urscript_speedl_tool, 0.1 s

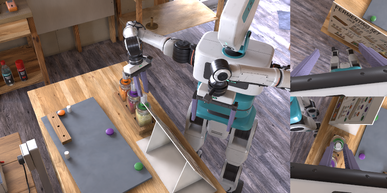R -19 1144 1228, 18 97 -19, -73 0 -68, 29. L 247 1000 901, 0 100 0, -91 0 41, 128. Base. Camera 1374, -1 69 72, 100 1 0

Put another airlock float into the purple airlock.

speedl(in_tool([0.012, 0.056, -0.073, -0.11, 0.00, 0.37]), a=5) # right
rq_move(196) # right
speedl(in_tool([0.000, 0.000, 0.000, 0.00, 0.00, 0.00]), a=5) # left
rq_move(0) # left
set_base([0.000, 0.000, 0.00])
